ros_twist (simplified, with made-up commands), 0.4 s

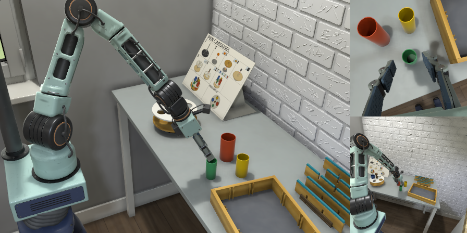R 529 -70 134, 48 -6 -88, -14 -99 -1, 62. Base. Camera -19 -1025 958, 35 77 -53, 91 -41 0

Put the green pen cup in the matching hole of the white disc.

twist: {linear: {x: 0.002, y: -0.001, z: -0.011}, angular: {x: 0.00, y: 0.00, z: 0.00}}
gripper: {position: 0.063}
cmd_vel: {linear: {x: 0.000, y: 0.000}, angular: {z: 0.000}}
